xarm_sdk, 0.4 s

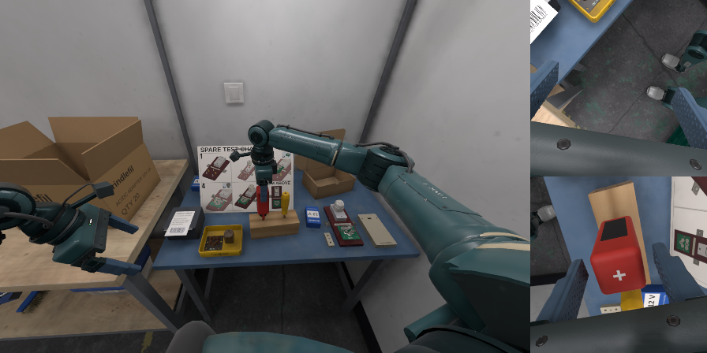R 549 -173 1014, -1 1 -100, 98 -20 -1, 64. L 432 182 1042, 10 -44 -89, -97 -22 1, 110. Camera 112 -29 1413, 76 -27 -59, -33 -94 0
right.set_servo_cartesian([548.5, -173.3, 1014.0, -179.3, -0.4, 78.2])
right.set_gripper_position(493)
left.set_servo_cartesian([431.8, 182.1, 1042.2, 179.7, -26.8, -77.0])
left.set_gripper_position(850)

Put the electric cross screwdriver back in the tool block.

right.set_servo_cartesian([530.1, -170.8, 1070.7, -179.3, -8.1, 78.2])
